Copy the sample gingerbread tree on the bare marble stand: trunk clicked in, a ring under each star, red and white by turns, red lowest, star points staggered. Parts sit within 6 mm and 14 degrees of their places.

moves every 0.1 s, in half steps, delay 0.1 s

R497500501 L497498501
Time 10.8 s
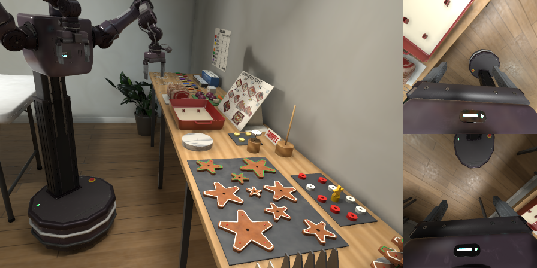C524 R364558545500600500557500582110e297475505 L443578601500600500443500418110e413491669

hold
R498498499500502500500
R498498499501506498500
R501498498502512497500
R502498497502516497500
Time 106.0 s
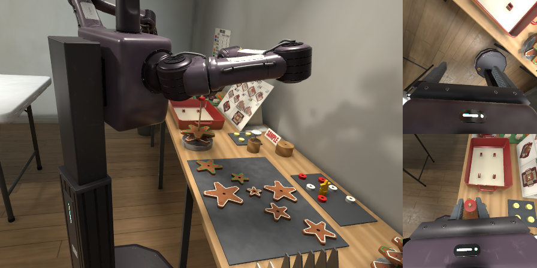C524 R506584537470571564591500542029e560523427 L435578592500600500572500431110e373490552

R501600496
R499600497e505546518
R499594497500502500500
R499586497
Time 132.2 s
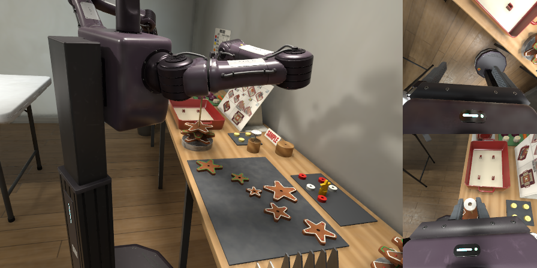C524 R506575536470571564591500542029e560524425 L435578592500600500572500431110e373490552

R499504497
hold
hold
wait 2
R499504497
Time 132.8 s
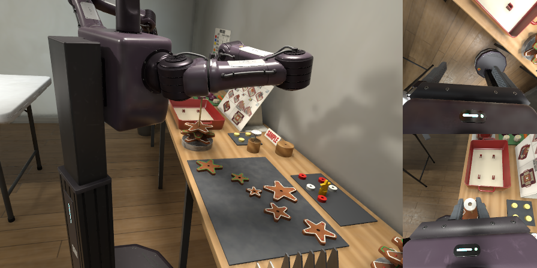C524 R506576536470571564591500542029e560525425 L435578592500600500572500431110e373490552

R499512497
R499524497
R499538497
R499560497
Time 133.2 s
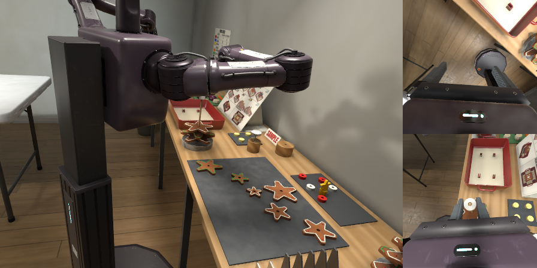C524 R506582537470571564591500542029e561527425 L435578592500600500572500431110e373490552

R499578497
R501588496e503538507
R501590496e502538508
R499584497
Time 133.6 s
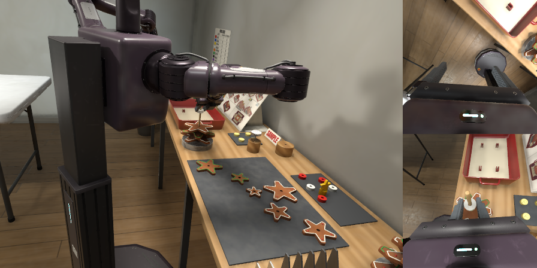C524 R506601537470571564591500542029e561536427 L435578592500600500572500431110e373490552

R499574497
R501552496
R501530496501500498513
R499512497
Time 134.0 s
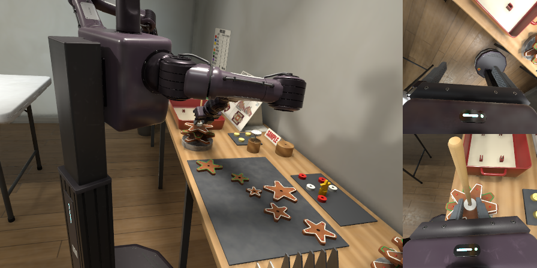C524 R506613537471571564591500542029e561542428 L435578592500600500572500431110e373490552

R499502497500500500500
hold
hold
hold
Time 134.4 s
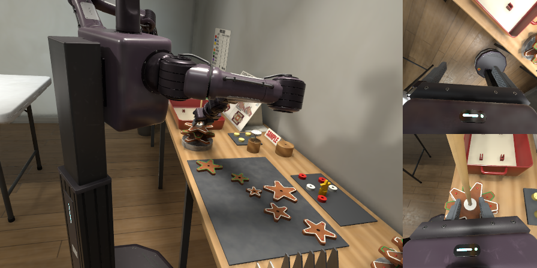C524 R506613537471571564591500542042e561542428 L435578592500600500572500431110e373490552

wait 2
R508490481
R518480464500500500540
R528468442500500500540
R538462427500502500540
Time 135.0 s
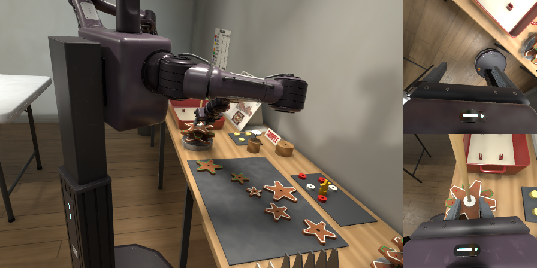C524 R509611532471571564591500542042e561540419 L435578592500600500572500431110e373490552

R553478420498504499540e489480400
R563500419494508498540
R566514422492510497540
R566520422492510497537
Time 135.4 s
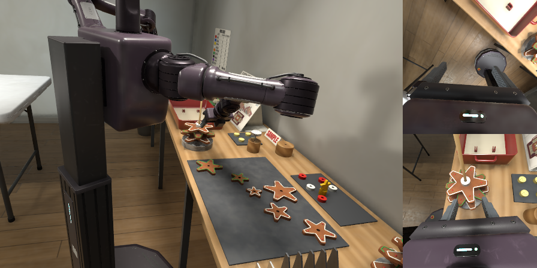C524 R520607514475573564593500537070e557538397 L435578592500600500572500431110e373490552

R569520421492510497500
R569518421492510497500
R569518421492510497500
R568518423492510497500
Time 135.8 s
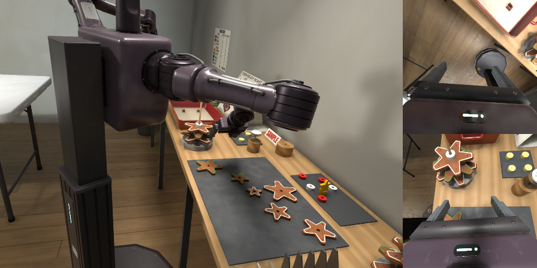C524 R535612497481577561595500530100e547539380 L435578592500600500572500431110e373490552

R568518423492510497500
R568518423491510499500
R567518420491512499500
R567518420492512497500
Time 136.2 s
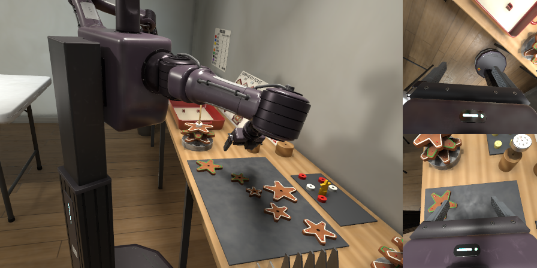C524 R550616479486580558597500523100e537539369 L435578592500600500572500431110e373490552

R568518423492510497500
R568518423491510499500e476506481 Le503498502
R566518422491510499500
R568516423492510497500
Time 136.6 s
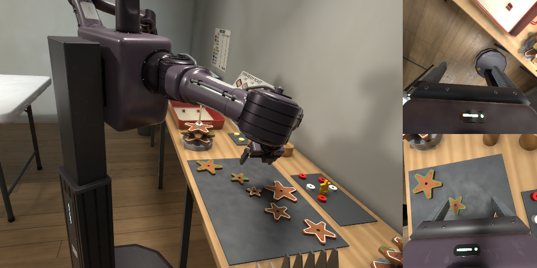C524 R565620462492584554599500514100e531539363 L435578592500600500572500431110e373490552

R566518422491510499500
R565520423491512499500
R560524430493510500500
R551530440494508498500
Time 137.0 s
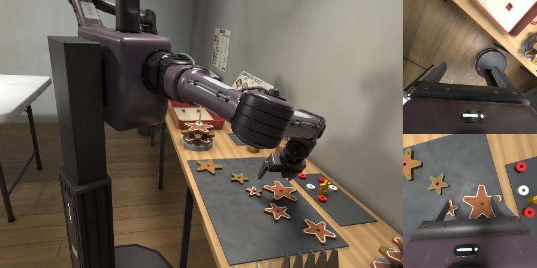C524 R579624445497587549600500506100e530538362 L435578592500600500572500431110e373490552

R530534463
R512536482498502499500
R502522494498502499500
hold
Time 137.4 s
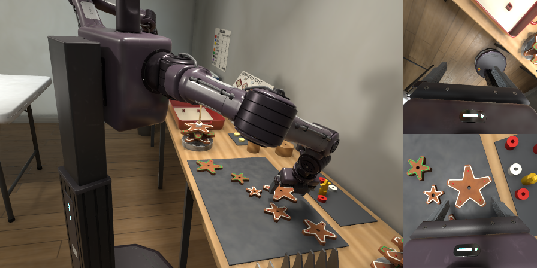C524 R585632437498588547600500504100e531538364 L435578591500600500572500431110e373490552

hold
hold
hold
hold
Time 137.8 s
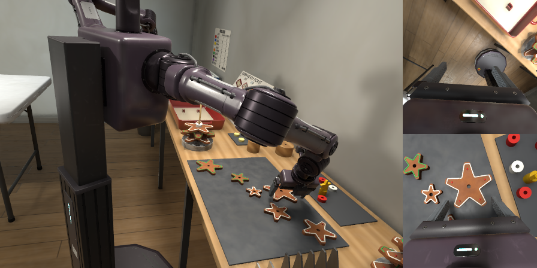C524 R585632437499588547600500503100e531538364 L435578591500600500572500431110e373490552

R498498503
hold
hold
R497498501
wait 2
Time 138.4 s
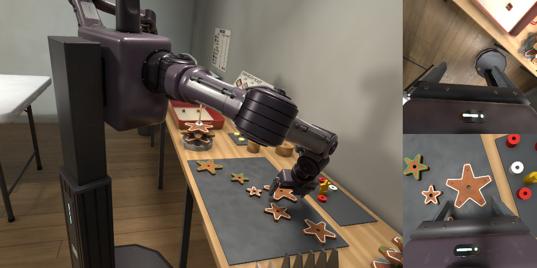C524 R585632438499588547600500503100e531538364 L435578592500600500572500431110e373490552

R498500499
R498506496
R498508496
R498508496
R498508499
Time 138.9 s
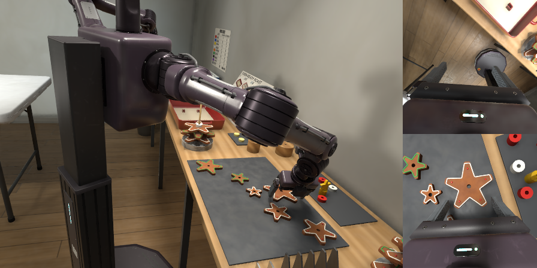C524 R585634438499588547600500503100e532538364 L435578592500600500572500431110e373490552

R498510499
R498510499
R497506498
hold
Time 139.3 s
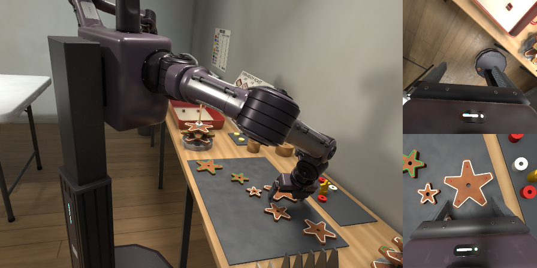C524 R585636437499588547600500503100e532538365 L435578592500600500572500431110e373490552

hold
R497498501500500500495
hold
hold
hold
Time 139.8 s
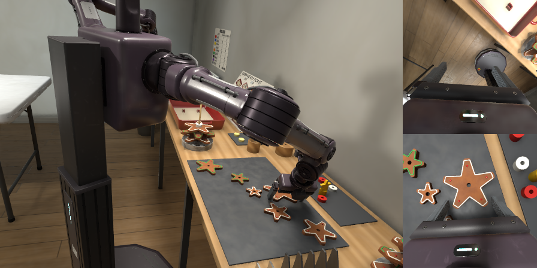C524 R585636437498588547600500503096e533538365 L435578592500600500572500431110e373490552

R498498499500500500495
hold
R498498499500500500495
hold
